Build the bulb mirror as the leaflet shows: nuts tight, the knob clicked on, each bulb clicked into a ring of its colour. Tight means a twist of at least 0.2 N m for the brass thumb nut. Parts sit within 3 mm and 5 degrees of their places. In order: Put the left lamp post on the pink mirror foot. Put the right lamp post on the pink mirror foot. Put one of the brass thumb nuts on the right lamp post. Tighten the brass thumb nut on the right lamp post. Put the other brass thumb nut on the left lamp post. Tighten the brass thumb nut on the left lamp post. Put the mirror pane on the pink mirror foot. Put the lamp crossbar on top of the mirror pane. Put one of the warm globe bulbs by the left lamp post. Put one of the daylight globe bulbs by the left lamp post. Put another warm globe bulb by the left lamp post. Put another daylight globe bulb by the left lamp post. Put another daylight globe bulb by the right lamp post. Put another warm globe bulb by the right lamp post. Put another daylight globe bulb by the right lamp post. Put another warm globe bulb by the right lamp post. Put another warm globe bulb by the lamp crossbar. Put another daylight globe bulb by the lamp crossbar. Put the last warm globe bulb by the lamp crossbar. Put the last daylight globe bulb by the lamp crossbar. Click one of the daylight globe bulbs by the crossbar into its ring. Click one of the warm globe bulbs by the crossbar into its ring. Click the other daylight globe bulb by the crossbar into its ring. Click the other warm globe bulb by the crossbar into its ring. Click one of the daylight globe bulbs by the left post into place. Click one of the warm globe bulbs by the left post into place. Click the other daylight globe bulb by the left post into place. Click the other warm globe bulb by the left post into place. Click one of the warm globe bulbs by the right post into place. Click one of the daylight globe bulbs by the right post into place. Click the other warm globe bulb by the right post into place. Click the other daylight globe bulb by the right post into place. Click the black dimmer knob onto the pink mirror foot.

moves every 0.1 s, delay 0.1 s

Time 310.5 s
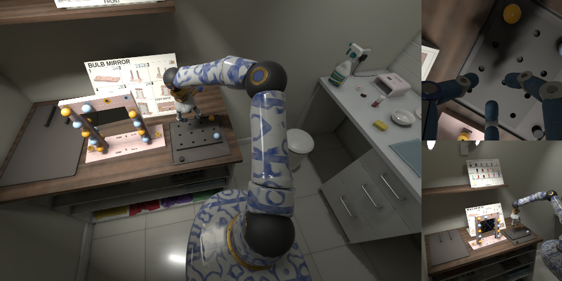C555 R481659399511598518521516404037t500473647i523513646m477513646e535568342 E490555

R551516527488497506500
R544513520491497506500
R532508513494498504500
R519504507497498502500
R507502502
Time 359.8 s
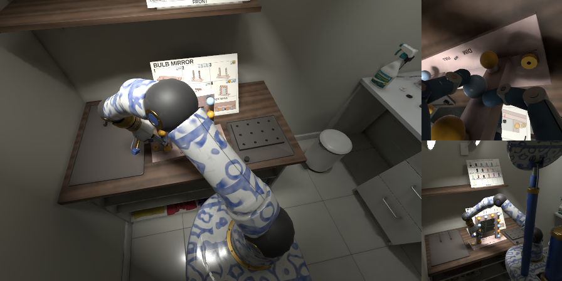C555 R448658363535591520426514565037t500462646i497498631m470524646e484558312 E490555

Rt500521493i500500501m524479489
Rt500502500m502498500
Rt500499500i501501500m499500500
Rt500499500i502501500m499501500
Rt500500499i502502500
Rt500499500i503502501m499501500
Rt500494500i519511509m493502500
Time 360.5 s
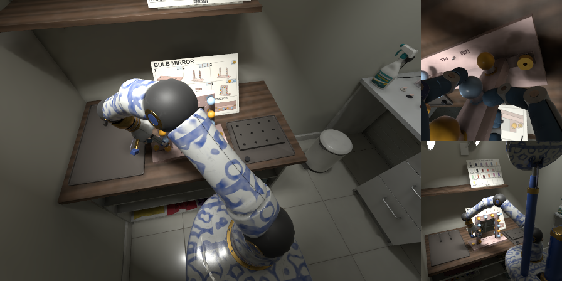C555 R447658363535592521425514565040t500458647i498499631m467525646e484558312 E490555

Rt500487500i533519513m486503500
Rt500485500i537521513
Rt500493500i529517507m493500500
Rt500501500i517510503m499499500
R501501500t500505500i509505501m502498500
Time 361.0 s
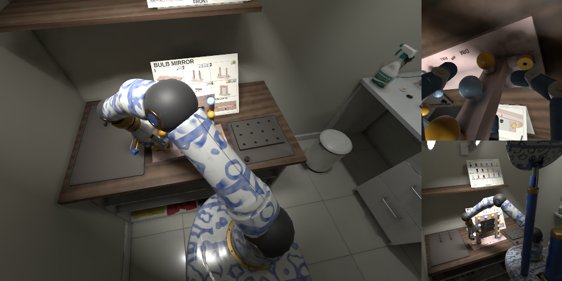C555 R447658363534592521425514564082t500444647i534520646m455527647e484558312 E490555

R501507500t500505500
R500515500
R500523500
R500528500
R500525500
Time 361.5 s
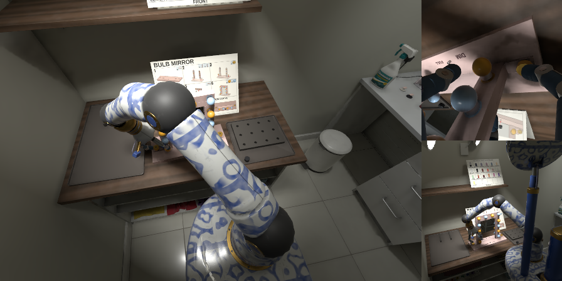C555 R447664363535592521425514565083t500450647i542524647m457526647e482560313 E490555

R500518500t500503500i497498500m503498500
R500509500t500509500i492495500m508495500
Rt500512500i490494500m510494500
Rt500512500i490494500m510494500
Rt500499500i489494500m510494500
